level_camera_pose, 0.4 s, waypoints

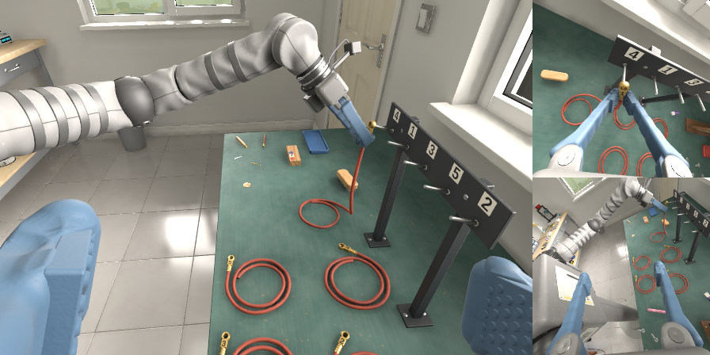R 15 80 50, -23 53 82, 95 28 9, 124. L 203 310 564, 65 75 -9, 16 -25 -95, 8. Camera 1373, -1 59 81, 100 1 0
R504520262477553582595528509124 L551578391565575491516475405008

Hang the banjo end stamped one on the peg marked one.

L549576376565576491516475405000
